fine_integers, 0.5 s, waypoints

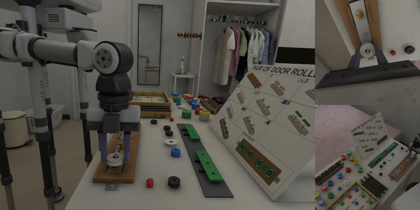R 612 -434 45, 0 1 -100, 96 27 0, 41. Base. Camera 792 -794 274, -22 94 -25, 97 23 4
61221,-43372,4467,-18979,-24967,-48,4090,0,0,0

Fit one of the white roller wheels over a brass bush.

61221,-43372,3467,-18967,-25045,-27,5190,-54,-11,0
